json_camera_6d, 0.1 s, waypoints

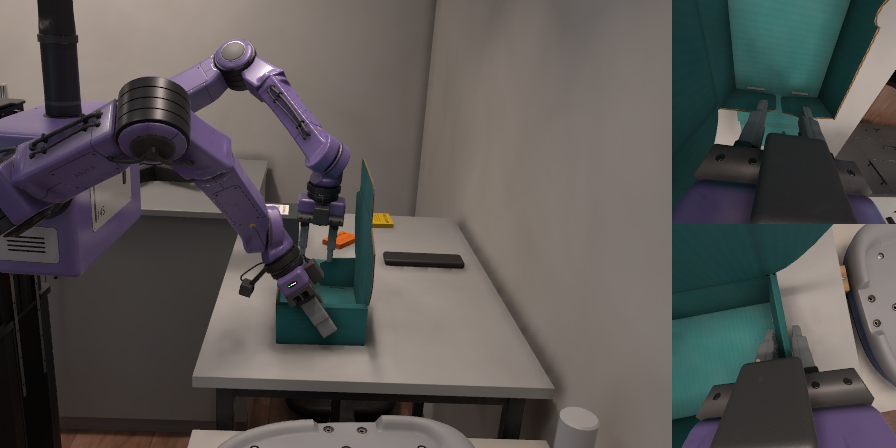R -16 180 1195, 54 82 19, 2 21 -98, 24. L -42 62 1404, -12 94 33, -99 -11 -5, 46. Base. Camera 603, 6 -94 -33
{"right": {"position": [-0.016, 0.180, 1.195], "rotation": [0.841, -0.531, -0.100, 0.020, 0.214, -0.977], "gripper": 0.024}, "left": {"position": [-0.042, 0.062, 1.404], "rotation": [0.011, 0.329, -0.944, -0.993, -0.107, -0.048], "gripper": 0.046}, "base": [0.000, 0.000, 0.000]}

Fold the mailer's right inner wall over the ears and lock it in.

{"right": {"position": [-0.014, 0.189, 1.196], "rotation": [0.839, -0.535, -0.102, 0.015, 0.209, -0.978], "gripper": 0.013}, "left": {"position": [-0.043, 0.074, 1.409], "rotation": [0.011, 0.333, -0.943, -0.992, -0.113, -0.051], "gripper": 0.048}, "base": [0.000, 0.000, 0.000]}
